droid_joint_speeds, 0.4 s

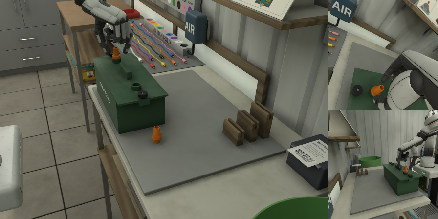R joints -48 12 101 -65 72 71, 543 334 189, 5 -4 -100, 92 -38 6, 24, tips 21 34 176, 21 99 178, 9 62 105, -14 58 93, -30 56 84. Torso joints 458. Base. Camera 321 -763 612, 30 80 -52, 94 -35 0

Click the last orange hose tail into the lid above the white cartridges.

[0.04, -0.14, -0.03, 0.03, 0.09, -0.22, 0.83, 0.000, 0.000, 0.000, 0.000, 0.000, 0.000, 0.000, 0.000, 0.000, 0.000, -0.003, 0.004, -0.001, -0.003, 0.003, 0.000, 0.000, 0.000, 0.000]
